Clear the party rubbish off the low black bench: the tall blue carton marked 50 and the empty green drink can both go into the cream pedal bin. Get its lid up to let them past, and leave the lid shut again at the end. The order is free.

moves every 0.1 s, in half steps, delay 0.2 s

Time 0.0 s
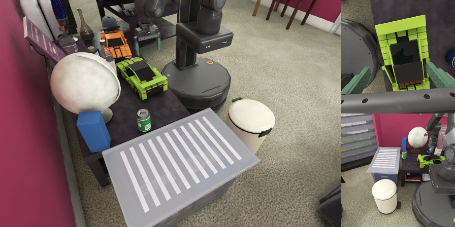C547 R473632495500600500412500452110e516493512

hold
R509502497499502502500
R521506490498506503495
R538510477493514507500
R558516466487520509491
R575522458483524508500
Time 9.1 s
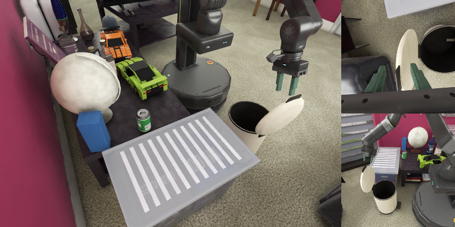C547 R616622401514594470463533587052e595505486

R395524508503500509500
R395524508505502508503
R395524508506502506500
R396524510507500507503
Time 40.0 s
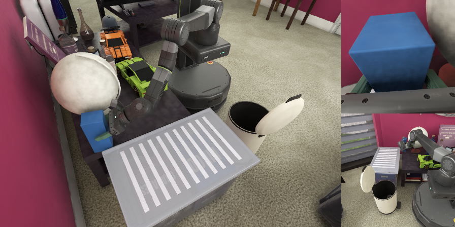C547 R422667383412542477475500597084e508590462

R501496503500500500497
hold
R500496500500500500497
hold
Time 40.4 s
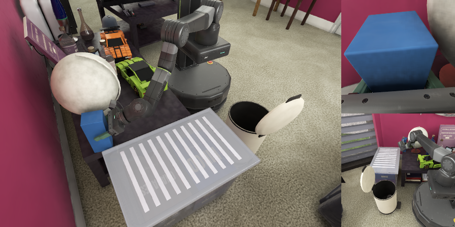C547 R421667383412542477475500597078e508590462

R502498501500500500497
hold
R502498501500500500497
hold
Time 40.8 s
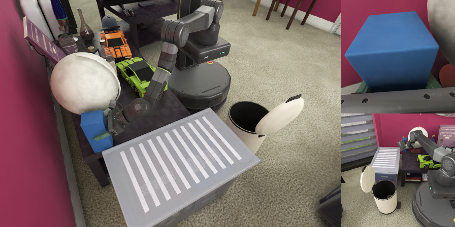C547 R421667383412542477475500597072e508590462

R501498503500500500497
hold
R499498502500500500497
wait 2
R505490503
R508484503
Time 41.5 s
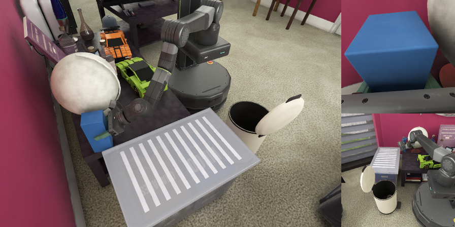C547 R421667383412542477475500597069e508590462

R509478504
R509482504
R506486502
hold
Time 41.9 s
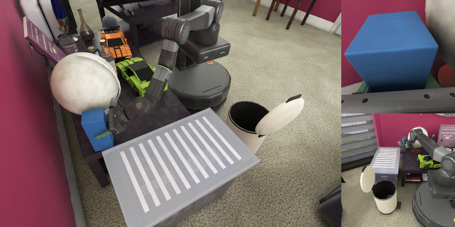C547 R423665384412542477475500597069e509587462

hold
hold
R513494506499498502500
R530494509499494502500
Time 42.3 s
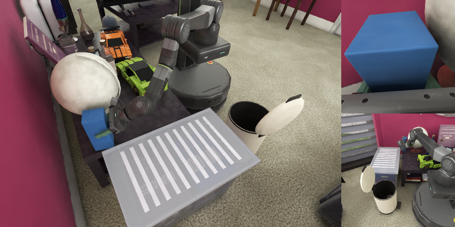C547 R423664384412543477475500597069e509585462

R548492514500488500500
R562492521500486500500
R572492529500488500500
R574494536500490500500
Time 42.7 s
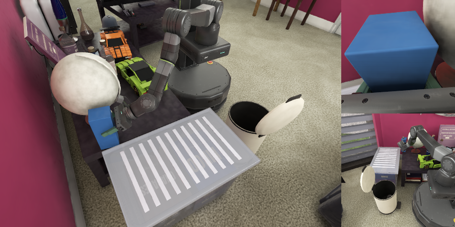C547 R433663387414542471468500595069e510575463

R574496548
R571496560
R567496567500504500500
R563498569500508500500
